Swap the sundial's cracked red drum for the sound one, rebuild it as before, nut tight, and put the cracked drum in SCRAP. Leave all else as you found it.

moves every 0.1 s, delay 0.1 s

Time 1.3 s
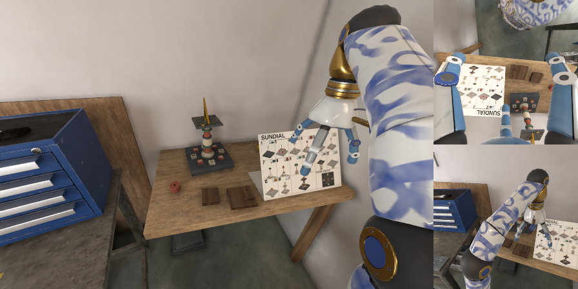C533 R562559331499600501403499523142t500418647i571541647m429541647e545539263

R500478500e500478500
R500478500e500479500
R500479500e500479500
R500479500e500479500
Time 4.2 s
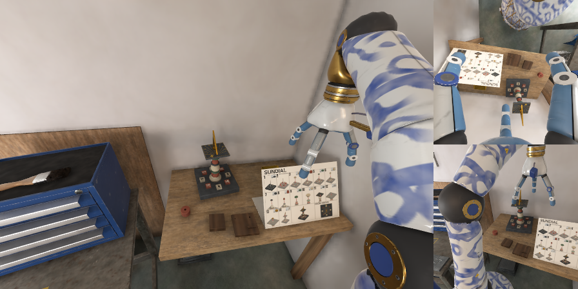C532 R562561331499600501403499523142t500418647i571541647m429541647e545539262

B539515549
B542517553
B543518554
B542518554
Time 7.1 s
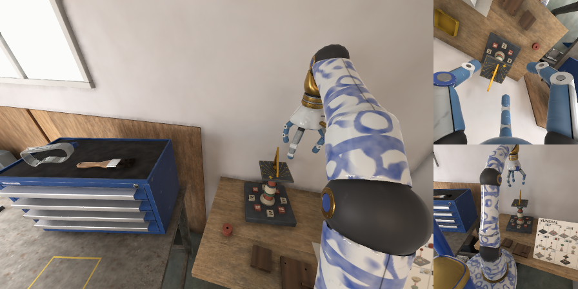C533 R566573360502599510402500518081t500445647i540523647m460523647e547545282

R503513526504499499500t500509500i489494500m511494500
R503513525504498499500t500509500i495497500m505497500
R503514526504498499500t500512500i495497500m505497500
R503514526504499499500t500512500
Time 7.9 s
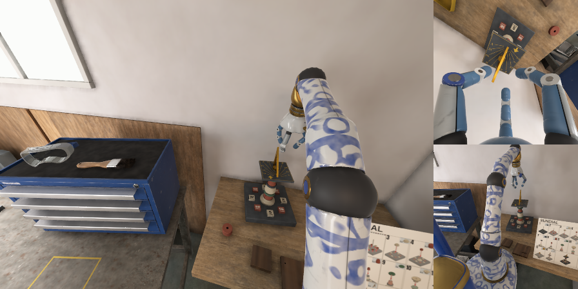C533 R568585382503598521401500514032t500469645i518511643m482511643e549552295

R502515526504499499500t500498502i511506504m489506504
R503515525504499500500
R503515524503499500500
R503515524503499499500
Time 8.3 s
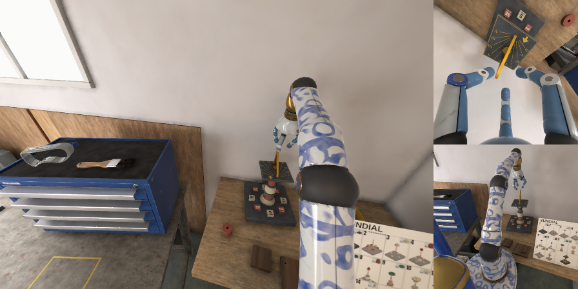C533 R569591393503597525401500512048t500468646i527516647m473516647e551558303

R503514522t500499500m499501500
R502511517502499500500
R501506510
hold
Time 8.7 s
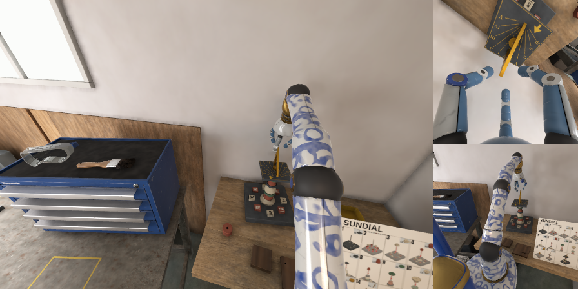C533 R570596401503596527401500511050t500467646i529516647m472517647e552564309

R500500500
hold
hold
hold
R501507499t500505500i495497500m505497500
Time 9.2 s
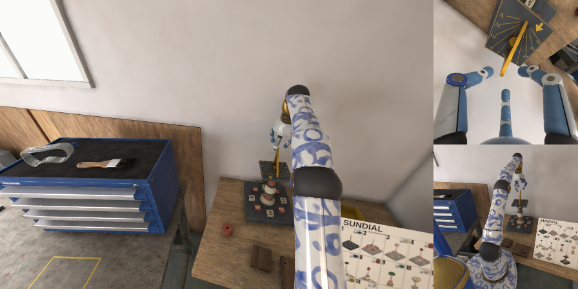C533 R570596401503596528401500511050t500467646i529516647m472517647e552564309

R502514498500500501500
R502518498i495497500
R502518499500500501500t500502500i498499500m501499500
R500517500t500508498i489494496m510494496
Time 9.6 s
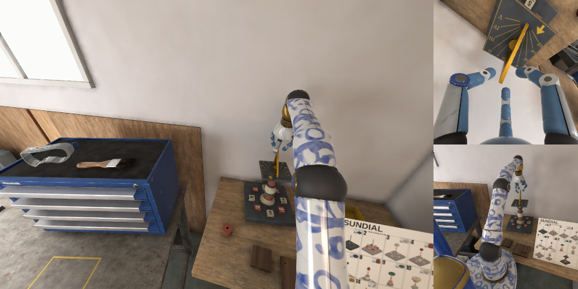C533 R571603400502596528401499511040t500472646i524514647m476514647e552561306

R500514500t500502500i497499500m502499500
R500509500t500504500i496498500m504498500
Rt500502501i498499501m501499501
Rt500504501m503498501
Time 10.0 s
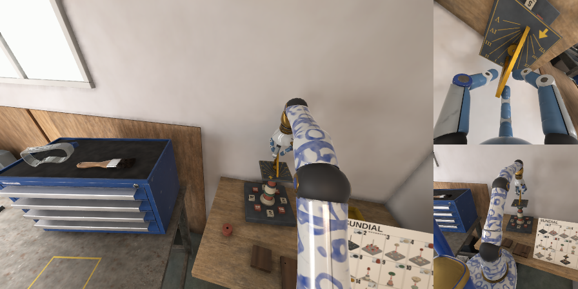C533 R571608400502596528401498511030t500476646i519511646m480512646e551560305

R500499500t500504500i496497500m503498500
Rt500505500i496498500m504498500
Rt500505500i496498500m504498500
Rt500505500i496498500m504498500
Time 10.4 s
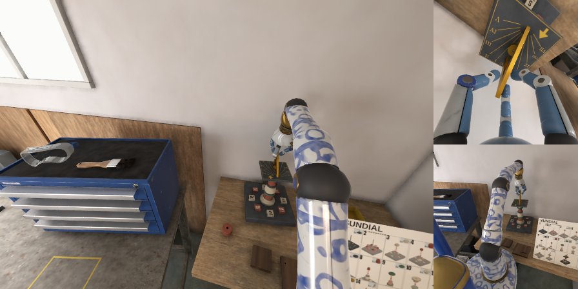C533 R571608400502596528401498511020t500482646i515509646m484509646e551560305

Rt500505500i496497500m504498500
Rt500505500i496497500m504497500
Rt500500499i496497500m504498500
Rt500499500i495497500m502499500
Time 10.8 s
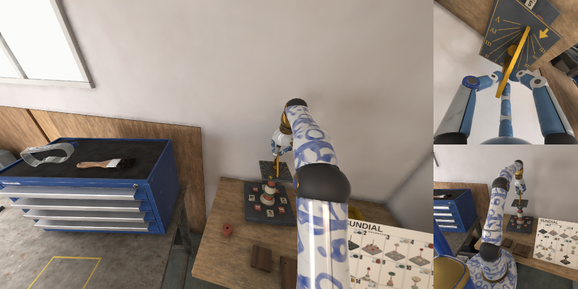C533 R571608400502596527401498511012t500486647i511507647m488507647e551560305

Ri495496499m500500499
Ri494496499m499500500
Rt500504498i495496497m504497498
Rt500518490i479487484m521488486
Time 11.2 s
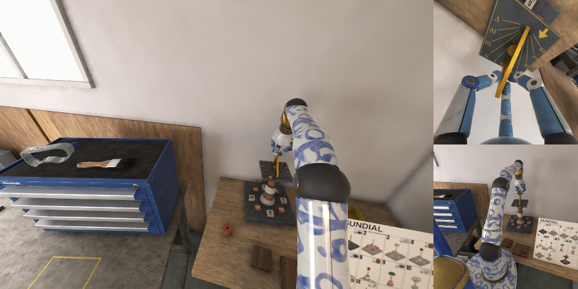C533 R571608400502596527401498511010t500484647i508506648m489507646e551560305

Rt500530480i466479466m534480469
Rt500535473i462476455m537478460
Rt500534474i464476457
Rt500533475i464477459
Ri464477458
R500497499i464477457
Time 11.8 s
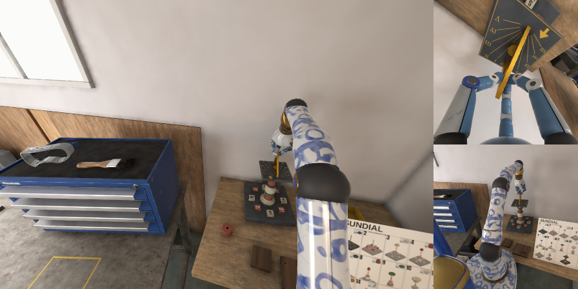C533 R571608400501596527401498511001t500488645i504505645m494505644e551560305

R500497498
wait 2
R500494498
R500491498
R500487498
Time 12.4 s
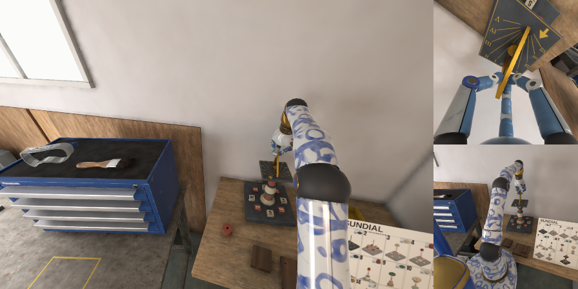C533 R571606400501596528401498511001t500488645i504505645m495505644e551560305

R500488500
R500485500
R500483500
R500488499
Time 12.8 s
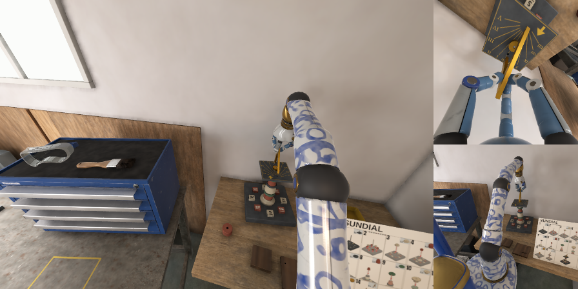C533 R571600400502596528401498511001t500488645i504505645m495505644e552562306

hold
hold
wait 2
R500500501
R500501501
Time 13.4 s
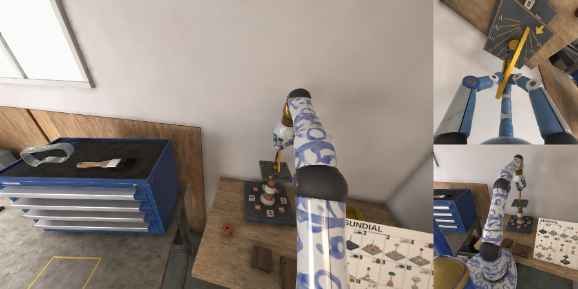C533 R571599400502596528401498511001t500488645i504505645m495505644e552562307

hold
hold
hold
R500492499t500529481i468479466m531481470
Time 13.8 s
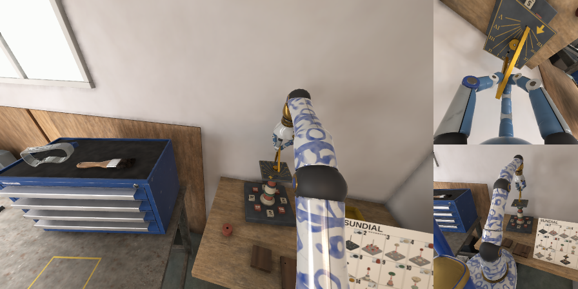C533 R571600400502596528401498511001t500488645i504505645m495505644e552562307

R500486497500501500500t500524485i472481473m526483477
R501483482500506500500t500522487i475483477m523485480
R503485465499511500500t500520489i477484480m521486483
R503494450499516500500t500518490i480485483m519487486
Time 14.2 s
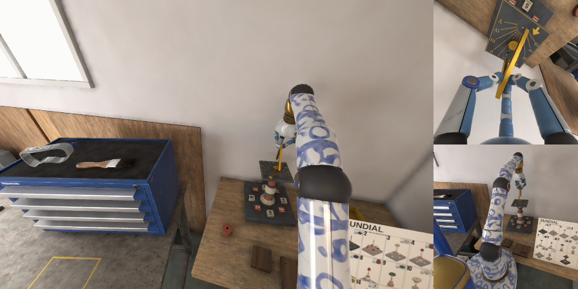C533 R572594393504596527402498519001t500487645i503505645m495505643e551556300

R504508444499521500500t500517491i482486485m517488487
R504518442499524500500t500517491i483486485m516489488
R504523443499526500500t500516491i483487486m515489488
R503528446498529500500i484487487m515489489
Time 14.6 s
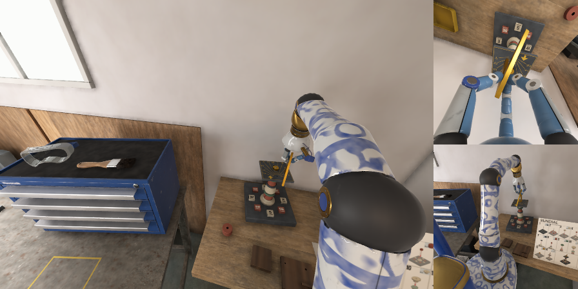C533 R573600369512596524414498551001t500486646i503505645m495505644e545542275

R503531449498531500500t500516492
R503534452498531501500m514490489
R503537452498532501500t500515492i485487487
R503539455498532501500m514490490
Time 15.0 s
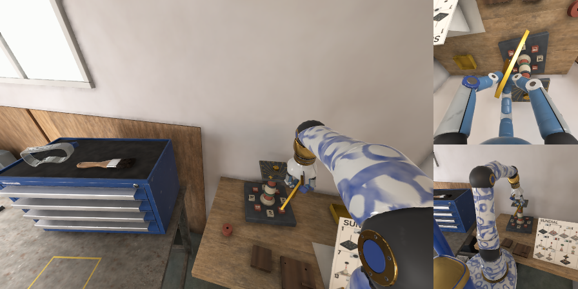C533 R575615348520597515446498584001t500486646i503505645m495504644e544539260

R503542458498532501500
R503544460498531501500
R503545463498529501500
R502548465499527501500
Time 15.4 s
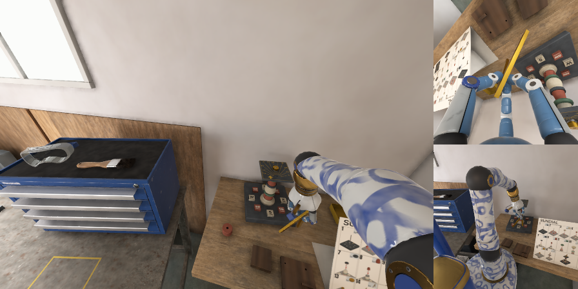C533 R576634330523597503488499599001t500486646i503504645m496504644e545538256

R502549467499525500500
R502548470500522500500
R502544474500518501500
R501534481500512501500
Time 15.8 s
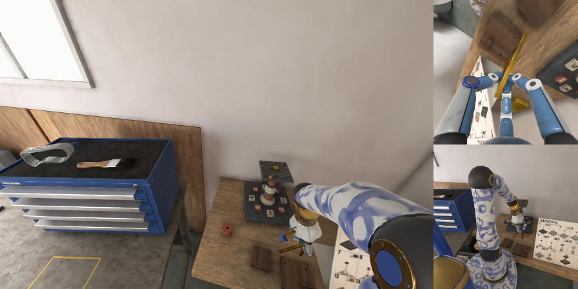C533 R577655317523597495521500598001t500486646i503504645m496504644e545539262

R500522489500507500500
R500509495500503500500
hold
R500499500
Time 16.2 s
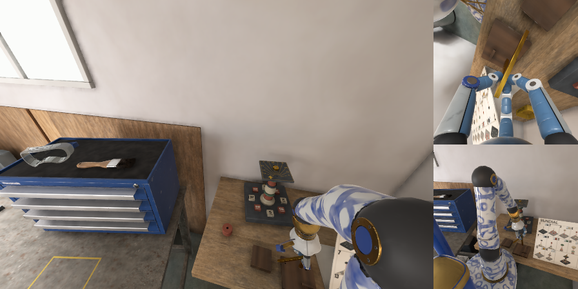C533 R577661314522597494527500596001t500486646i503504645m496504644e545540266

hold
hold
R508502501499500502500i486486488
R515505502499500503500
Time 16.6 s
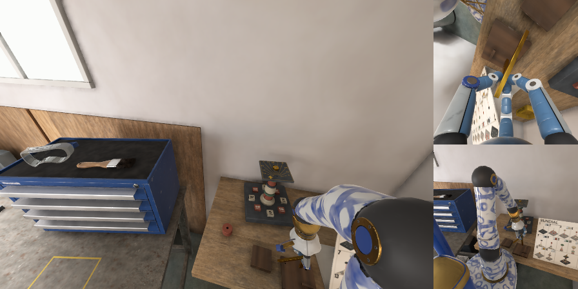C533 R579661314521598493527501596001t500486646i504504645m496504644e546540267

R521507504498500504500e504505520
R523507504498501505500e505507523
R517508503e505507519
R509509501499500501500e505505513
